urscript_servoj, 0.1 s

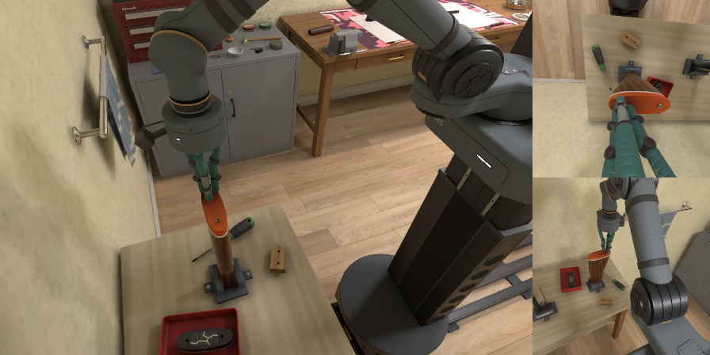R joints -3 11 46 81 -17 62 106, 650 -48 287, 0 0 -100, -76 65 0, 14. Torso joints 925. Base. Camera 656 417 777, -19 -68 -71, -96 27 0
servoj([-0.0591, 0.1903, 0.8105, 1.4117, -0.2917, 1.0809, 1.8501])
rq_move(227)
set_torso([0.925])
set_base([0.000, 0.000, 0.0000])

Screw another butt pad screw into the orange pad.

servoj([0.0088, 0.1037, 0.8031, 1.4258, -0.2804, 1.0725, 1.3600])
